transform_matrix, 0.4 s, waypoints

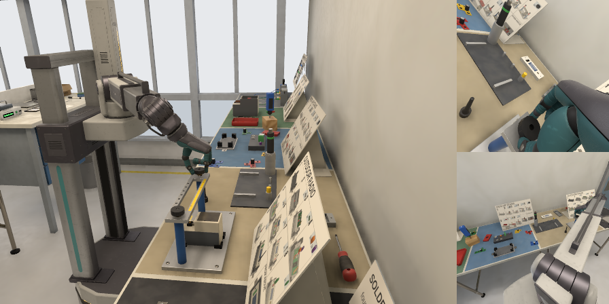R 530 -503 171, 0 0 -100, 93 36 0, 11, tips 15 25 122, 16 67 122, 6 35 85, -8 31 76, -18 32 68. Base. Camera 771 -1475 587, -14 93 -34, 99 14 -3
matrix: -0.363 0.932 -0.001 0.530 0.932 0.363 0.004 -0.503 0.004 0.000 -1.000 0.171; gripper: 0.011; thumb: 0.015 0.025 0.122; index: 0.016 0.067 0.122; middle: 0.006 0.035 0.085; ring: -0.008 0.031 0.076; little: -0.018 0.032 0.068
base: 0.000 0.000 0.000

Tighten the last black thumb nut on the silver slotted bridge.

matrix: 0.408 0.913 -0.006 0.530 0.913 -0.408 0.005 -0.503 0.002 -0.007 -1.000 0.171; gripper: 0.000; thumb: 0.016 0.037 0.118; index: 0.017 0.057 0.120; middle: 0.006 0.033 0.078; ring: -0.008 0.029 0.071; little: -0.016 0.030 0.061
